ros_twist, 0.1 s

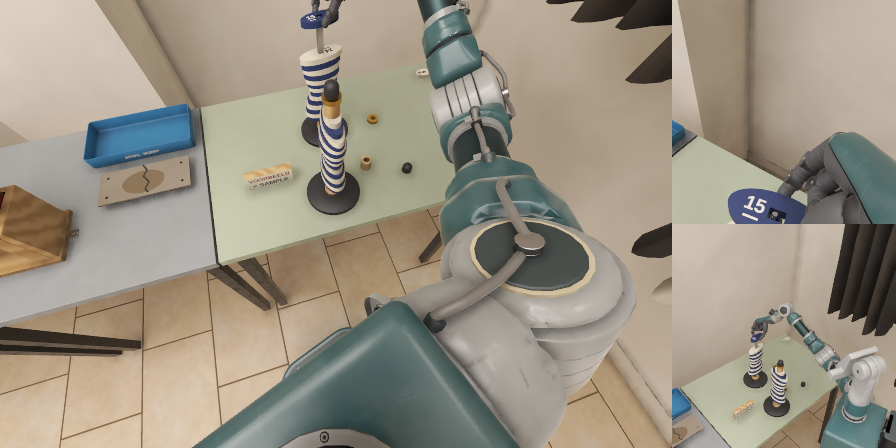R 676 -392 330, 7 48 -88, 99 -13 0, 21, tips 15 22 124, 15 70 125, 7 45 62, -10 42 56, -22 42 51. Base. Head -34 63. Camera 106 -41 652, 37 -25 -89, -57 -82 0

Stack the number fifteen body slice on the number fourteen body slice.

twist: {linear: {x: 0.000, y: 0.009, z: -0.020}, angular: {x: 0.00, y: 0.00, z: 0.00}}
gripper: {position: 0.005}
thumb: {thumb_x: 0.000, thumb_y: 0.000, thumb_z: 0.000}
index: {index_x: 0.000, index_y: 0.000, index_z: 0.000}
middle: {middle_x: 0.000, middle_y: 0.000, middle_z: 0.000}
ring: {ring_x: 0.000, ring_y: 0.000, ring_z: 0.000}
little: {little_x: 0.000, little_y: 0.000, little_z: 0.000}
cmd_vel: {linear: {x: 0.000, y: 0.000}, angular: {z: 0.00}}
head: {pan: 0.00, tilt: 0.00}
